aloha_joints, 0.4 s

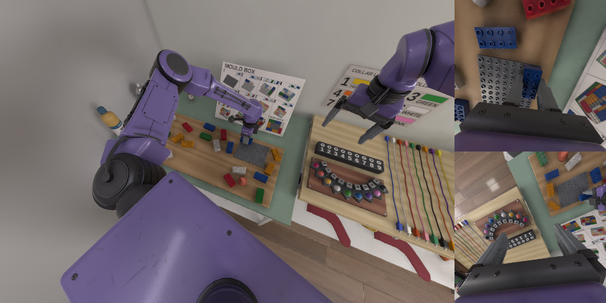R joints 135 10 49 77 114 93 -163, 538 -56 355, 0 0 -100, 0 100 0, 94. L joints 104 35 41 87 -56 -60 -18, 536 248 48, 0 0 -100, 96 27 0, 31. Torso joints 762. Base. Head 38 59. Camera 103 42 704, 40 31 -86, 61 -79 0
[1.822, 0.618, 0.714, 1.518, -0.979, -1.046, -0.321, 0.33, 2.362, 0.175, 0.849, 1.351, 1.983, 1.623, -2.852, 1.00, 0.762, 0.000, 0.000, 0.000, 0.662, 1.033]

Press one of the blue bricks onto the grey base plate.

[1.799, 0.607, 0.711, 1.500, -0.987, -1.027, -0.331, 0.22, 2.360, 0.174, 0.848, 1.348, 1.983, 1.624, -2.854, 1.00, 0.762, 0.000, 0.000, 0.000, 0.662, 1.033]
